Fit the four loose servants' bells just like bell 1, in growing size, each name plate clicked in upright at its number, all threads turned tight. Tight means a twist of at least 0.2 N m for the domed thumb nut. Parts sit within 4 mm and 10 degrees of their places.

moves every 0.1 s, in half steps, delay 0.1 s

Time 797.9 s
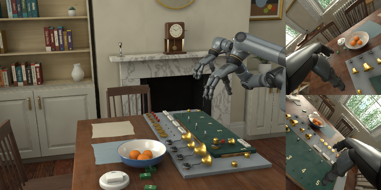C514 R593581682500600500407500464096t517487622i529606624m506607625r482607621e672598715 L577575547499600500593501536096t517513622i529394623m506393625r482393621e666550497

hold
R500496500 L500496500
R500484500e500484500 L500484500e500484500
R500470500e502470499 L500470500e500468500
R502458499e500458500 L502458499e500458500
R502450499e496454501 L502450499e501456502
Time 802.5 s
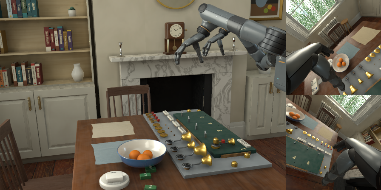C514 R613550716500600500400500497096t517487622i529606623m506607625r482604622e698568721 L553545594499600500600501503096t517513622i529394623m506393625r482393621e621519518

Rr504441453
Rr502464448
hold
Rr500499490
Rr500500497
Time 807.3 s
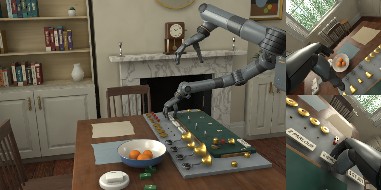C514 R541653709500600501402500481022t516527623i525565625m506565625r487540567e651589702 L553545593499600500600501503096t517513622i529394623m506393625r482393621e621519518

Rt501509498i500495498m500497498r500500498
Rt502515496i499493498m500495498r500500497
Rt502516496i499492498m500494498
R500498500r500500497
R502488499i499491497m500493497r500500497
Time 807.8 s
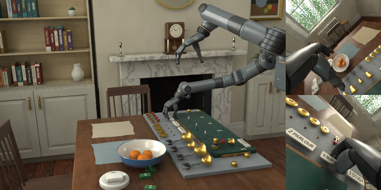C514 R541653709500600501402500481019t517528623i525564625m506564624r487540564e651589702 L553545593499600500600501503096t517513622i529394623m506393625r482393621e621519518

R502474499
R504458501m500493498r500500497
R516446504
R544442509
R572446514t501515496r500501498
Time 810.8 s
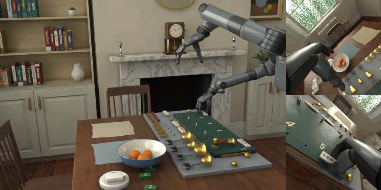C514 R598650720500600501402500482020t517528623i525564625m506564625r486543556e707577716 L553545593499600500600501503096t517513622i529394623m506393625r482393621e621519518

Rt500498500i500501500m500502500
Rt500498500i500502500m500502500
Rt500498500i500503500m500503500
Rt500497500i500503500m500503500
Rt500499500i500504500m500503500r500499504
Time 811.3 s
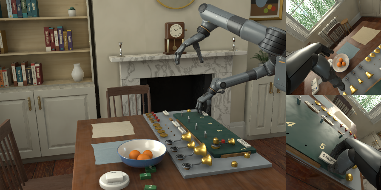C514 R598650720500600501402500482026t516524624i525567625m506567625r487542556e707577716 L553545593499600500600501503096t517513622i529394623m506393625r482393621e621519518

Rr500498506
Rr500499508
R500496500
R500488500r500500504
R504482499
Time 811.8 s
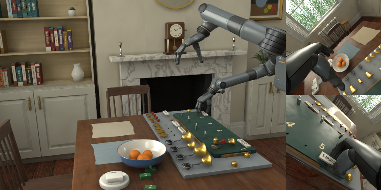C514 R598649720500600501402500482029t516524624i526570625m506570625r487540565e707577716 L553545593499600500600501503096t517513622i529394623m506393625r482393621e621519518

R511480501
R518484504500498500500r500500501
R526494506
R524504506500498500500
R518512504
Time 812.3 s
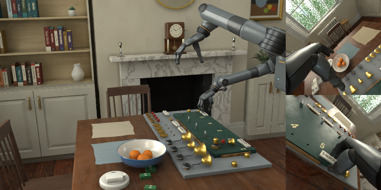C514 R603646720500600501402501481029t516524624i526570625m506570625r487540567e711574716 L553545593499600500600501503096t517513622i529394623m506393625r482393621e621519518

R511516501
R504516499
R502518499
R502524499i500501500m500501500
R504526501m500502500
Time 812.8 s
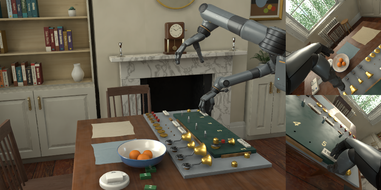C514 R604648721499600501402499480028t516524624i525568624m506568624r487540567e712574715 L554545593499600500600501503096t517513622i529394623m506393625r482393621e621519518

Ri500503501
R507516502m500504501
R507504502i500504501
R498496501i500504501m500503501
R485492498m500501500
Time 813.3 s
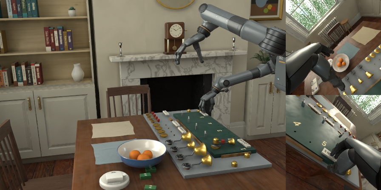C514 R604648721499600501402499480030t516524624i526570624m506571625r487540567e713574715 L553545593499600500600501503096t517513622i529394623m506393625r482393621e621520518

R476492494m500499500
R473496493i500499500
R478502495500498500500
R489510499i500498500
R498514499
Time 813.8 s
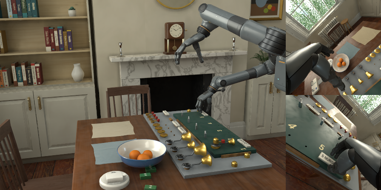C514 R599647720500600501402500479030t516524624i526571625m506570625r487540567e708575717 L553545593499600500600501503096t517513622i529394623m506393625r482393621e621519518

R502514499e498500501
R502510499
hold
hold
hold
R500490500
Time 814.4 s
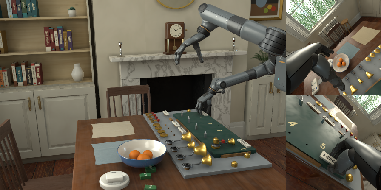C514 R599650719500600501402500479030t516524624i526570625m506570625r487540567e707576717 L553545593499600500600501503096t517513622i529394623m506393625r482393621e621519518

R502482499
R509480502
R516484504
R524492506
R527500507
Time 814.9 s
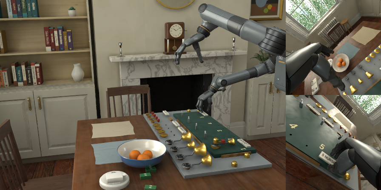C514 R601646720500600501402500479030t516524624i526570625m506570625r487540567e709573717 L553545593499600500600501503096t517513622i529394623m506393625r482393621e621519518

R519512503
R508518500
R502518499
R501520502
R502524501i500502500
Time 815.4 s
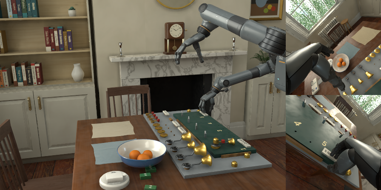C514 R604648721499600501402500479029t516524624i525568624m506570625r487540567e712573716 L554545593499600500600501503096t517513622i529394623m506393625r482393621e621519518

R505530503
Ri500504501
R507524502i500506502m500503501
R507512502
R505500503i501507503m500504502
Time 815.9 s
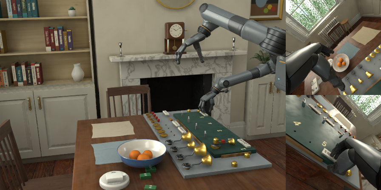C514 R604648720498600501402498479027t516524624i525567623m506568624r487540567e712574716 L554545593499600500600501503096t517513622i529394623m506393625r482393621e621519518

R494494500
R481490497i500506501m500501500
R472492495i500502500m500499499
R472498495i500498499
R482506496i500496499m500499500
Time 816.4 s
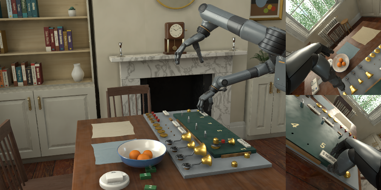C514 R601647720500600501402500479032t516524624i526574626m506571625r487540567e709574717 L553545593499600500600501503096t517513622i529394623m506393625r482393621e621519518

R495512497
R502514499
R500512500
hold
hold
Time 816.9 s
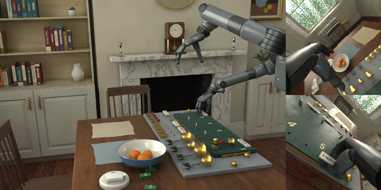C514 R599649720500600501402500479030t516524624i526570625m506570625r487540567e707576717 L553545593499600500600501503096t517513622i529394623m506393625r482393621e621519518

hold
hold
Rt501503500i500497500m500497500
Rt501505500i500495500m500495500
Ri500495500m500495500
Rt500504500i499495500m500495500
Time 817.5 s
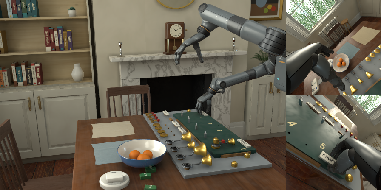C514 R599650720500600501402500479025t517526624i525568625m506568625r487540567e707576717 L553545593499600500600501503096t517513622i529394623m506393625r482393621e621519518

Rt500504500m500495500
Rt500502499i500498499m500498499
Rt501506498i500497499m500497498r500500498
Rt501510497i500495498m500496497r500500497
hold
Ri500494499m500495499r500500497
Rm500495499r500500497
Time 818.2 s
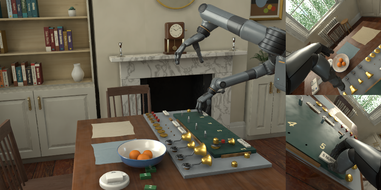C514 R599650720500600501402500479019t517529623i525565624m506565624r487540564e707576717 L553545593499600500600501503096t517513622i529394623m506393625r482393621e621519518

hold
R502498499r500500497
hold
R500496500
Rm500495498r500501497
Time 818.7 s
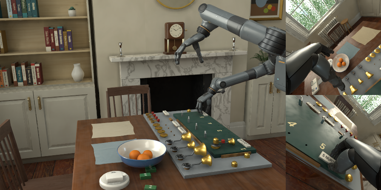C514 R599650720500600501402500479019t517529623i525565625m506565625r487540560e707576717 L553545593499600500600501503096t517513622i529394623m506393625r482393621e621519518

hold
Rt500503500i500497499m500498499r500501499
Rt500502500i500498499m500498500r500501501
Rt500501500
Rt500498500i500501500m500501500r500500503
Rt500493501i501506501m500505501r500499505
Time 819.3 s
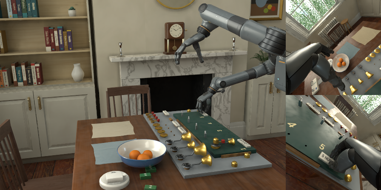C514 R598649720500600501402500479010t517535622i525561624m506561624r487542558e707575717 L553545593499600500600501503096t517513622i529394623m506393625r482393621e621519518

Rt499489502i501509501m500508501r500499506
Rt499489502m500508501r500499505
Rt499491501r500499504
Rt500497500m500502500
Rr500500501
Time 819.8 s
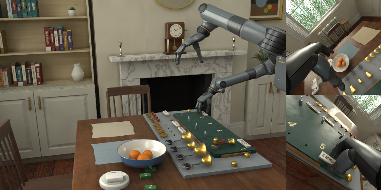C514 R599649720500600501402500479029t516524624i526570625m506570625r487540566e707575717 L553545593499600500600501503096t517513622i529394623m506393625r482393621e621519518

R500498500
R500488500t500501500
R500472500
R500450500
R500432500
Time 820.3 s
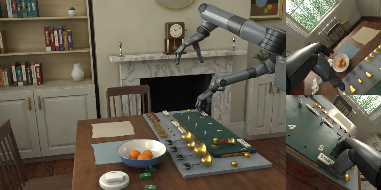C514 R599645720500600501402500479030t517524624i526570625m506570625r487540567e707574717 L553545594499600500600501503096t517513622i529394623m506393625r482393621e621519518

R502416499
R501406502
R500420500
R500444500
R500472500
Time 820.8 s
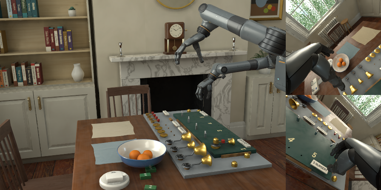C514 R599623720500600501402500479030t517524624i526570625m506570625r487540567e711566719 L553545593499600500600501503096t517513622i529394623m506393625r482393621e621519518

hold
hold
R500500500
R500490500e499484502 L500490500e500490500
R500476500e499470502 L500476500e500476500
R500468500e500464500 L502468499e500466500
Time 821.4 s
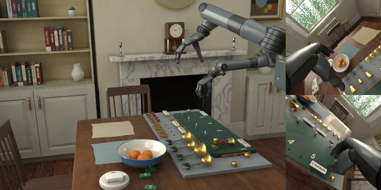C514 R599619720500600501402500479030t517524624i526570625m506570625r487540567e711564719 L553543594499600500600501503096t517513622i529394623m506393625r482393621e621519518

R502472499e500472500 L502472499e499472498
R502486499e500486500 Le499486498
L500498500
R498500501
hold
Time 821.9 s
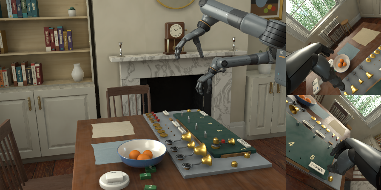C514 R599615720500600501402500479030t517524624i526570625m506570625r487540567e711558719 L553539594499600500600501503096t517513622i529394623m506393625r482393621e621513518

hold
R502486499
R500474500
R500464500
R500462500
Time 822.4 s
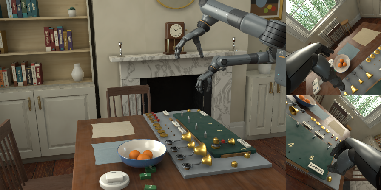C514 R599611720500600501402500479030t517524624i526570625m506570625r487540567e711558719 L553539593499600500600501503096t517513622i529394623m506393625r482393621e621513518

R499474498
hold
hold
hold
R501500502
R499502502
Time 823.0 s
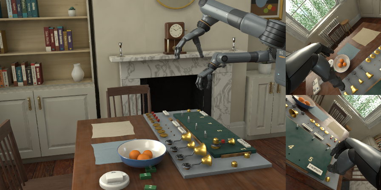C514 R599607720500600501402500479030t517524624i526570625m506570625r487540567e711557719 L553539594499600500600501503096t517513622i529394623m506393625r482393621e621513518

R495506503498500499500
R487510507e484512502
R482514511497500497500e478520502
R479518514495500497500e469524502
R474522513493498496500e464522503
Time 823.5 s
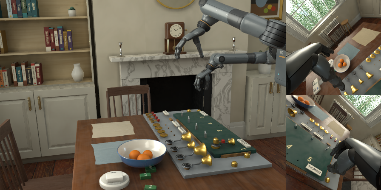C514 R596609722502600499402502479030t517524624i526570625m506570625r487540567e708559720 L553539594499600500600501503096t517513622i529394623m506393625r482393621e621513518

R468524512493496496500e455522503
R464524512495496495500e449524503
R459524509495496495500e444526500
R454522506492494494500e438520500
R451520502492492494500e432514499
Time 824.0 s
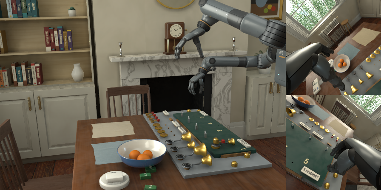C514 R586616725507599492403505476030t517524624i526570625m506570625r487540567e695566720 L553539594499600500600501503096t517513622i529394623m506393625r482393621e621513518

R449516501494490493500e429512496
R446510498494490493500e426508493
R443506496495490495500e425500491
R437502504e425496489
R427500513501502504500e426494486
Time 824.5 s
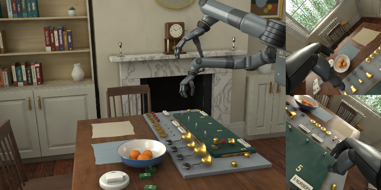C514 R571619725514598487406510467030t517524624i526570625m506570625r487540567e674568719 L553539594499600500600501503096t517513622i529394623m506393625r482393621e621513518

R420496517504506507500e427492482
R421490521506508509500e431486481
R427482521509510510500e438478485
R433478522509508510500e444476484
R440472522510508508500e447474481
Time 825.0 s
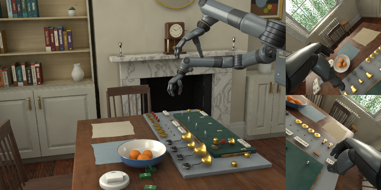C514 R550617730508599491404505473030t517524624i526570625m506570625r487540567e654565714 L553539594499600500600501503096t517513622i529394623m506393625r482393621e621513518

R448470522510508508500e454476483
R456468522510506506500e462472483
R466472519508506506500e472476489
R473474515508504506500
R480478511507504504500
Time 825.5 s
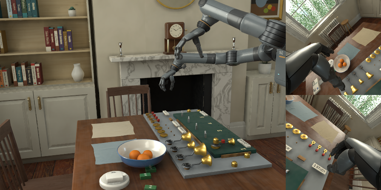C514 R538609736502600498402501479030t517524624i526570625m506570625r487540567e642558709 L553539593499600500600501503096t517513622i529394623m506393625r482393621e621513518

R486484508
R493492504
hold
hold
hold
R511502479500502500500
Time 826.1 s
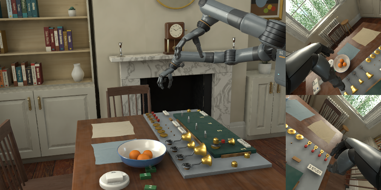C514 R535607738501600501402501480030t517524624i526570625m506570625r487540567e639556707 L553539593499600500600501503096t517513622i529394623m506393625r482393621e621513518

R521504453500504500500e560506538
R531508430500504500500e573498543
R537510414500504500500e570496538
R539512405500504500500
R537512404498504501500 L499500498
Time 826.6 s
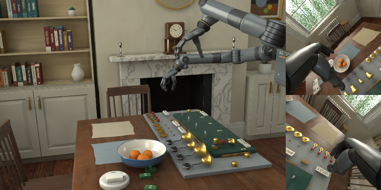C514 R541608724500600501401501484030t517524624i526570625m506570625r487540567e653556716 L553539594499600500600501503096t517513622i529394623m506393625r482393621e621513518

R537512404498504501500
R539512405
R539512405500504500500
R537512405
R537514405498504499500
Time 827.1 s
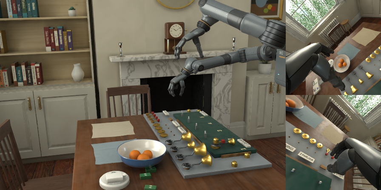C514 R552612697500600502401500487030t517524624i526570625m506570625r487540567e664555720 L553539593499600500600501503096t517513622i529394623m506393625r482393621e621513518

R537516405498504499500
R536518410500504500500
R532520417500504500500
R526522435500504500500
R516522459
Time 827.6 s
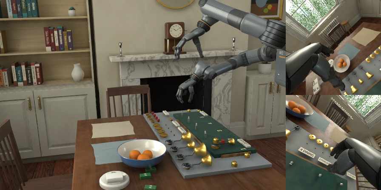C514 R562617673500600501400500491030t517524624i526570625m506570625r487540567e665562719 L553539593499600500600501503096t517513622i529394623m506393625r482393621e621513518

R507514480
hold
hold
hold
R500498500500502500500
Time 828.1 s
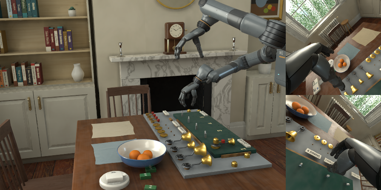C514 R564620667500600501400500492030t517524624i526570625m506570625r487540567e665565718 L553539593499600500600501503096t517513622i529394623m506393625r482393621e621513518

R500490500e501486502 L500490500e500490500
R500474500e501468502 L500474500e500472500
R501458502e501458502 L502458499e500460500
R502450501e501456502 L502450499e501456502
R502452499e501458502 L502452499e501458502
